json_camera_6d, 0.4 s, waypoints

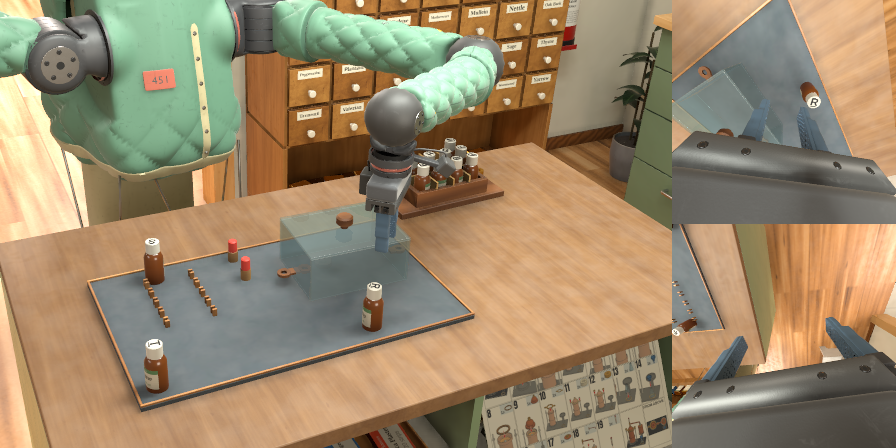R -597 -40 1190, -4 87 50, -83 25 -50, 110. L 80 21 1402, -3 86 50, -30 47 -83, 40. Base. Camera 861, 4 -87 -50
{"right": {"position": [-0.597, -0.040, 1.190], "rotation": [0.558, 0.432, -0.708, -0.829, 0.253, -0.498], "gripper": 0.110}, "left": {"position": [0.080, 0.021, 1.402], "rotation": [0.955, 0.175, -0.242, -0.297, 0.471, -0.831], "gripper": 0.040}, "base": [0.000, 0.000, 0.000]}

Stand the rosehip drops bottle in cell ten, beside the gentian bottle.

{"right": {"position": [-0.597, -0.041, 1.191], "rotation": [0.558, 0.432, -0.708, -0.829, 0.253, -0.498], "gripper": 0.110}, "left": {"position": [0.061, 0.074, 1.369], "rotation": [0.955, 0.171, -0.244, -0.296, 0.465, -0.834], "gripper": 0.040}, "base": [0.000, 0.000, 0.000]}
